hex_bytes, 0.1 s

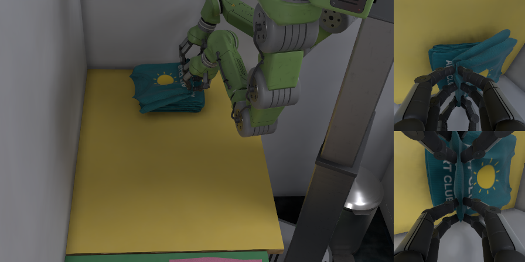R 44 1182 1545, -33 94 -8, -94 -33 -7, 1, tips 16 -6 147, 18 12 147, -18 12 146, -18 -6 145. L 51 1179 1434, -34 89 32, -94 -33 -7, 1, tips 19 1 147, 18 -16 146, -18 -8 148, -18 9 147. Base. Camera 1293, 4 70 71, 100 -6 0

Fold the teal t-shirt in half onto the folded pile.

8007CC8107F68027FEFFF8008008008008008008008008008008008008037CD80E7E57F8804FFF800800800800800800800800800800800800800800800
